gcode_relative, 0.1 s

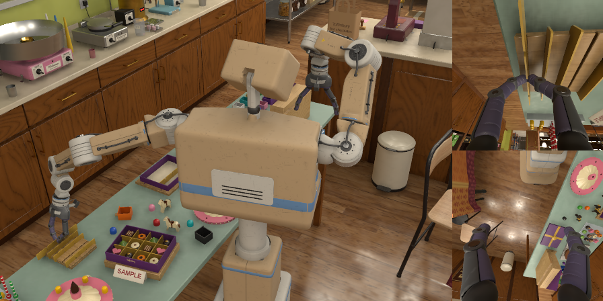R 385 -139 442, 0 0 -100, 0 100 0, 126, tips 0 -74 146, 0 74 147. L -124 731 39, -29 13 -95, -26 -96 -5, 0, tips 0 8 146, 0 -8 147. Base. Camera -1256 -324 1298, 80 26 -54, 30 -95 -3

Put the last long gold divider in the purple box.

T2 G91 G1 X1.2 Y-0.5 Z16.7 A-0.2 B-0.4 C-0.5 S0.4
T2 M100 (thumb) 0.0 -3.6 -1.6
T2 M100 (index) 0.0 6.3 -2.5
